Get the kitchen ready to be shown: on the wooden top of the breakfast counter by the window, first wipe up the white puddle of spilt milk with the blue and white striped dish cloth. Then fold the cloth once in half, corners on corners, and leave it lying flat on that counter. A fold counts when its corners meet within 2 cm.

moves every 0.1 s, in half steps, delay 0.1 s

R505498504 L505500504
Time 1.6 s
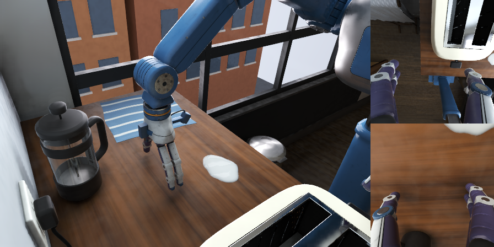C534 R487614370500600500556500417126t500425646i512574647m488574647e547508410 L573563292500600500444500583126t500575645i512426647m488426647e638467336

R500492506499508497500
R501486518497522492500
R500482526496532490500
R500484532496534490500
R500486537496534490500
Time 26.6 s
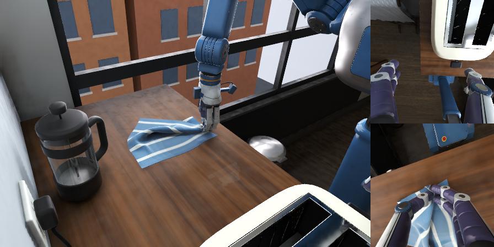C534 R519615415500600499532499405000t500494646i512507647m488507647e547485450 L573563293501600500444500583126t500575645i512426647m488426647e638467336

Rt500485500i500514500m500513500
Rt500485500i500513500m500513500
Rt500492500i500507500m500507500
R504500510t500497500
hold
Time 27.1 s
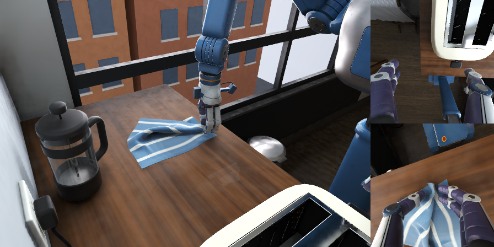C534 R519615415500600499532499405024t500479645i512520646m488520646e547485450 L573563293501600500444500583126t500575645i512426647m488426647e638467336

R504498510502500501500
hold
hold
hold
R504488512
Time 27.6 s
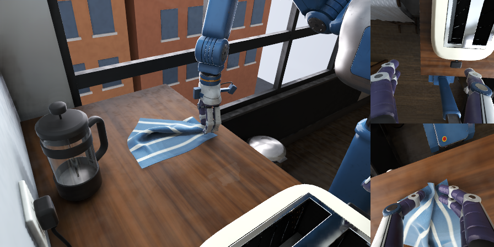C534 R519615415500600500532500405025t500478646i512521646m488520646e548485449 L573563293501600500444500583126t500575645i512426647m488426647e638467336

R504468512
R495460513500506500500
R481466516500512500500
R460476518500518500500
R442490522500526500500
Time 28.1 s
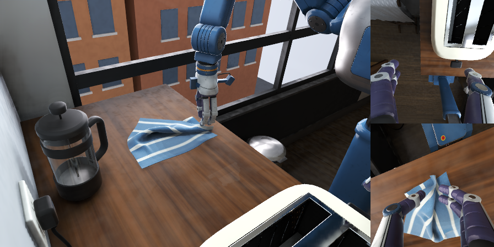C534 R517608415500600499528499404025t500478646i512521646m488520646e550482455 L574563293500600500444500583126t500575645i512426647m488426647e638467336

R428498523500532500500
R426500524502532501500
R428500523501532503500
R428498523499532502500
R428498523499532502500
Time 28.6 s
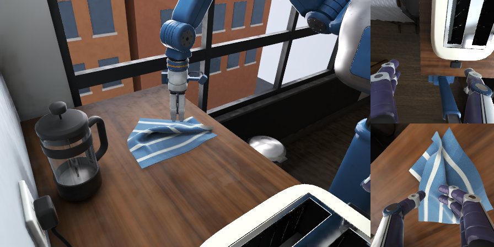C534 R495607420500600499498499400025t500478646i512521646m488520646e545489458 L573563293500600500444500583126t500575645i512426647m488426647e638467336

R431500521501532503500
R448500517501524503500
R476498512502512501500
hold
hold
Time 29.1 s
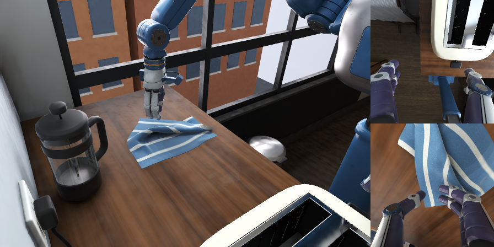C534 R480608423500600499478499403025t500478646i512521646m488520646e540496455 L573563293501600500444500583126t500575645i512426647m488426647e638467336

hold
R503496508499502502500
hold
hold
hold
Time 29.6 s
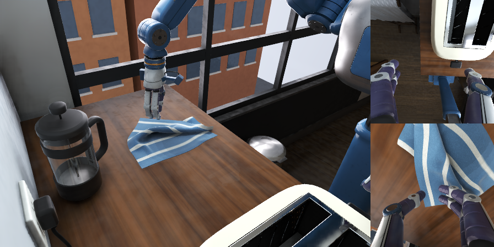C534 R480608423499600498477498403025t500478646i512521646m488520646e540495456 L573563293501600500444500583126t500575645i512426647m488426647e638467336

R503498508502500501500
R485508515503494499500
R464520520503490499500
R459526522500488500500
R462528519500488500500
